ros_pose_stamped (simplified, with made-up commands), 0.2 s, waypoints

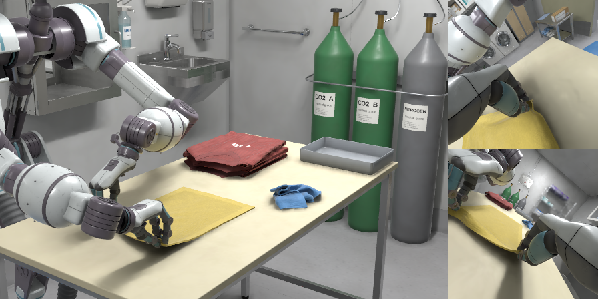R 837 -250 48, 0 49 -87, 0 87 49, 0, tips 21 48 154, 30 65 155, 6 63 154. L 600 -203 46, 0 0 -100, 1 100 0, 1, tips 22 -44 154, 30 -66 156, 6 -65 155. Base. Camera 1883 -1396 764, -56 77 -29, 81 59 0
right_pose: {position: {x: 0.8373, y: -0.2504, z: 0.0484}, orientation: {x: 0.002, y: 0.967, z: 0.254, w: 0.001}}
right_gripper: {position: 0.0000}
right_thumb: {thumb_x: 0.0214, thumb_y: 0.0481, thumb_z: 0.1537}
right_index: {index_x: 0.0300, index_y: 0.0649, index_z: 0.1554}
right_middle: {middle_x: 0.0063, middle_y: 0.0633, middle_z: 0.1541}
left_pose: {position: {x: 0.5999, y: -0.2026, z: 0.0463}, orientation: {x: 0.007, y: 1.000, z: 0.000, w: 0.000}}
left_gripper: {position: 0.0008}
left_thumb: {thumb_x: 0.0216, thumb_y: -0.0441, thumb_z: 0.1543}
left_index: {index_x: 0.0297, index_y: -0.0658, index_z: 0.1557}
left_middle: {middle_x: 0.0062, middle_y: -0.0648, middle_z: 0.1550}
base: {forward: 0.0000, left: 0.0000, turn_left: 0.000}

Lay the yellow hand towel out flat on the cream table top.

right_pose: {position: {x: 0.8374, y: -0.2539, z: 0.0444}, orientation: {x: 0.002, y: 0.967, z: 0.255, w: 0.001}}
right_gripper: {position: 0.0004}
right_thumb: {thumb_x: 0.0231, thumb_y: 0.0676, thumb_z: 0.1467}
right_index: {index_x: 0.0290, index_y: 0.0514, index_z: 0.1504}
right_middle: {middle_x: 0.0065, middle_y: 0.0591, middle_z: 0.1519}
left_pose: {position: {x: 0.6000, y: -0.2062, z: 0.0423}, orientation: {x: 0.007, y: 1.000, z: 0.000, w: 0.002}}
left_gripper: {position: 0.0000}
left_thumb: {thumb_x: 0.0229, thumb_y: -0.0654, thumb_z: 0.1473}
left_index: {index_x: 0.0289, index_y: -0.0506, index_z: 0.1499}
left_middle: {middle_x: 0.0066, middle_y: -0.0593, middle_z: 0.1524}
base: {forward: 0.0000, left: 0.0001, turn_left: 0.000}
